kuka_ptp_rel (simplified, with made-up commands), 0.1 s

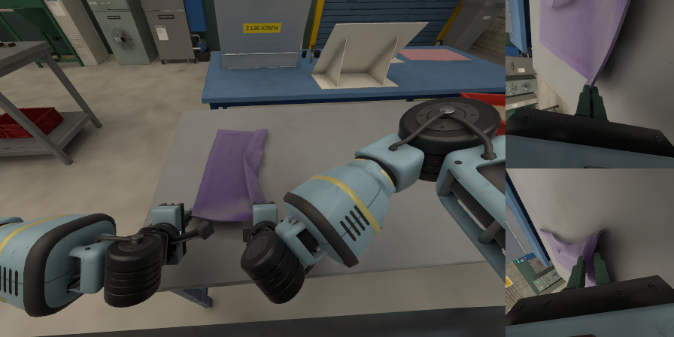R joints 120 12 -116 131 -146 98 37, 426 -38 51, 74 -1 -67, -67 1 -74, 16. L joints 99 45 -99 144 16 -95 8, 431 154 50, 73 -3 -69, -69 1 -73, 3. Torso joints 379. Base. Head -3 48. Camera 203 -4 479, 67 -3 -74, -5 -100 0

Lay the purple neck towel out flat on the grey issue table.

R: PTP_REL {A1 -0.57, A2 -0.86, A3 0.11, A4 -0.45, A5 1.54, A6 0.91, A7 1.21}
R: GRIP(9.7)
L: PTP_REL {A1 -0.01, A2 0.37, A3 0.00, A4 -0.28, A5 1.65, A6 1.47, A7 -0.89}
L: GRIP(3.4)
